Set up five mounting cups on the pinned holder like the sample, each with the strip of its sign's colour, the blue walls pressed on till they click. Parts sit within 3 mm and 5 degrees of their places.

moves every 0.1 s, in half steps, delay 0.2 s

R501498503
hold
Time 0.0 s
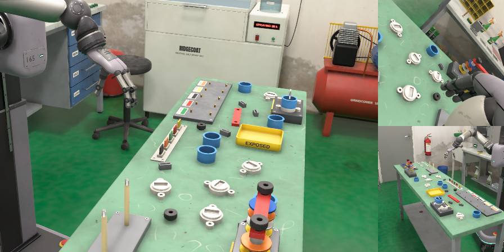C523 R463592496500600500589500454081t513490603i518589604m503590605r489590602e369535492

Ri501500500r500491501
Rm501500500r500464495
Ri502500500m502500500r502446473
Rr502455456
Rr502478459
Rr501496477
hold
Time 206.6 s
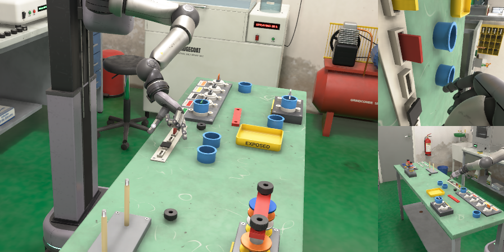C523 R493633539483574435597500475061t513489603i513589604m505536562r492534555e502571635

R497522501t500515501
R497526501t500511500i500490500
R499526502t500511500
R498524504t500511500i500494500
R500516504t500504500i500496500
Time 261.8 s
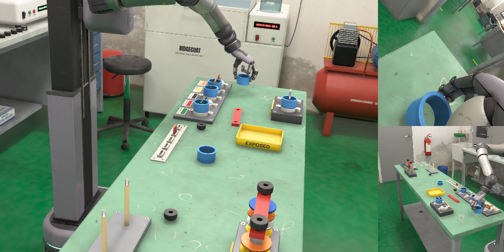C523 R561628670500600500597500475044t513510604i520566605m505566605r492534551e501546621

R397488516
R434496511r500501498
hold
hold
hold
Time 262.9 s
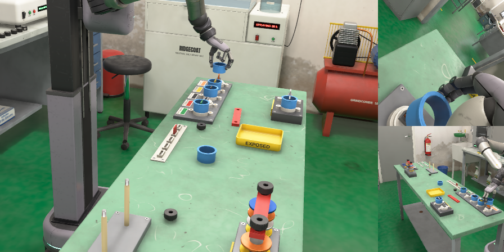C523 R538621674500600500597500475044t513510604i520566605m505566605r491536547e497537618

R500552500
R499546502
R497536501
R497522501
hold
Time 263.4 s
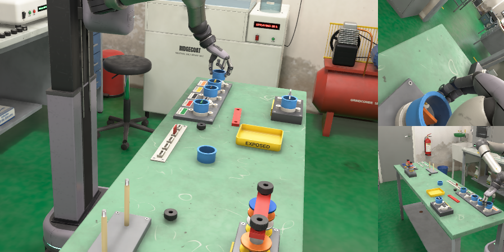C523 R539629674499600499597500475044t513510604i520566605m505566605r491536547e499542619

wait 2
R499504502t501523496i499489499m500489498
R499506502t503535490i499482497m500483495r501500501
R499514502t504542486i498479495m499480493
R500524500499500502500t504543485i498478495m499479493
R500532500500500504500i498477494
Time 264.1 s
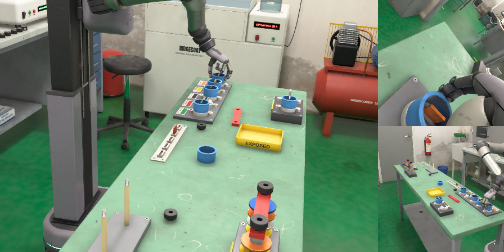C523 R538631674500600499597500475043t513510604i520566605m505566605r491536547e500543620

R500538500r500500499
R500538500
R498536499499500502500
R497532501498500499500
R497530501
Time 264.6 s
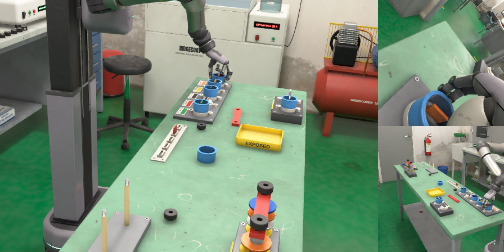C523 R539633674500600500597500475042t512510604i521565605m504564604r492536547e500545621

hold
hold
hold
R497506501t504537489i497482497m501483496
R497486501t504532491i497485497m501486497e496492491
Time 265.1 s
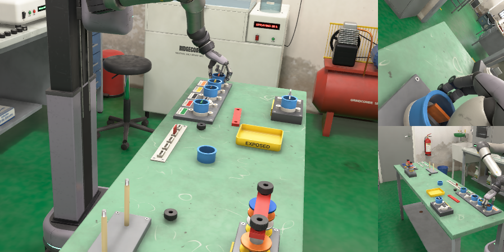C523 R539633674502600499597498474042t511510604i522564605m504564604r492536546e500545621

R497484501t503529494i497486498m501487498
R499486502t503526495i497487498m501488498
R497488501t502524495i498488498
Rt502522496m501488497
Rt502521496i498488498
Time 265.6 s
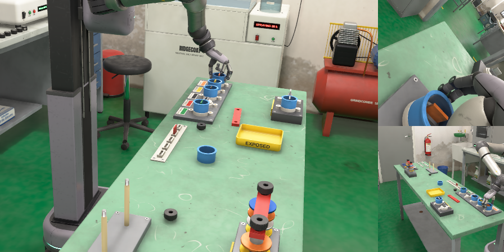C523 R539632674500600499597500475043t512510605i521566605m504566605r492536546e500544620

Rt502520497m500489497
Ri498489498
R499504502t501519497
R499512502t501515498i499492499m500492498
Rt500505500i500498500m500497500
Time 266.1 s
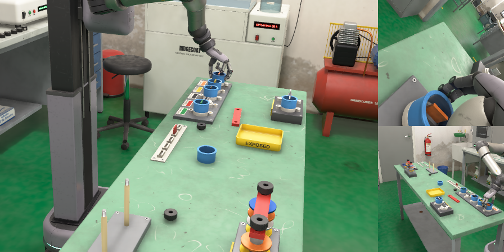C523 R539631673500600499597500475043t512510605i521566605m504565605r492536546e500543620

Rt500499500i500501500m500501500
Rt500498500i500503500m500503500
R497502501t500498500i500504500m500504500
Rt500497500i500505500m500505500
Rt501495500i499507500m501507500r500499504
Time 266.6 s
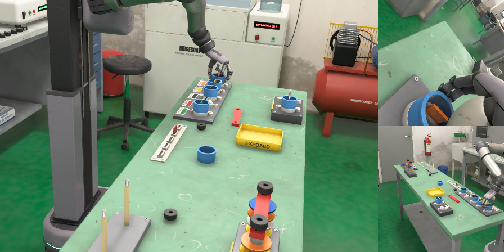C523 R539633674500600499597500475048t512507605i521568605m504567605r492536546e500544620

Rt501496500i499505500
Rt501498500r500499504
Rr500499505
R499496502t500501500
R499478502r500499504
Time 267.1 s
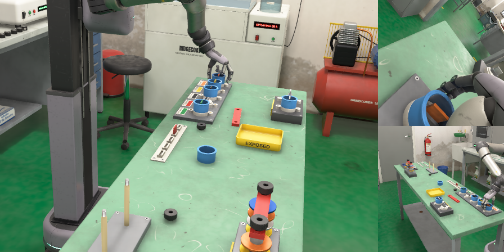C523 R539633673500600499597500475059t513503605i520574605m505575605r492535551e500545620

R500458496t500504500i500496500m500496500
R499444463t500511500i500488500m500488500
R499442423t500511500
R497456379t500511500i500488500m500488500e444464395
R495474349t500510500i500487500m500488500
